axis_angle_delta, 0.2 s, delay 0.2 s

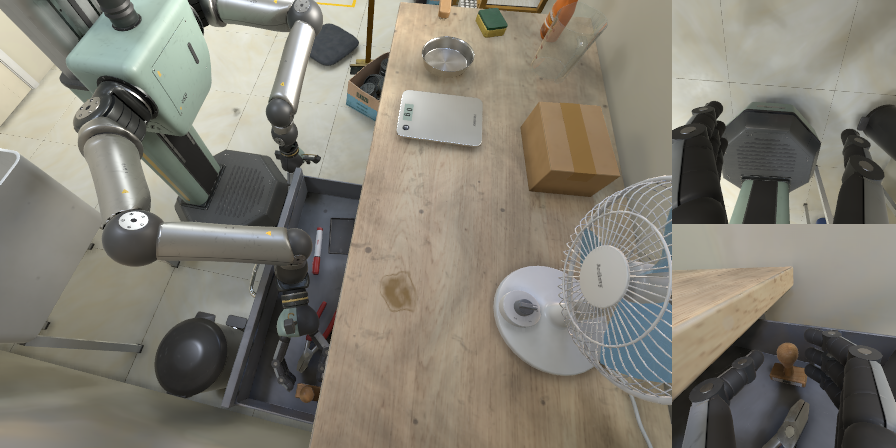R 620 -660 755, 34 -91 -24, -94 -35 1, 45, tips 0 -32 145, 23 31 147, 0 31 147, -23 31 146. L 407 -55 553, 0 0 -100, 0 -100 0, 126, tips 0 76 145, 23 -74 147, 0 -74 147, -23 -74 147. Camera 707 -614 1478, -12 40 -91, 98 21 -4

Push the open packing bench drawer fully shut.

right position: -1.1 0.2 1.9; rotation: 0.20 0.13 -0.97 0.8; gripper: 4.6; thumb: 0.0 0.0 0.0; index: 0.0 0.0 0.0; middle: 0.0 0.0 0.0; ring: 0.0 0.0 0.0
left position: 0.0 0.0 0.0
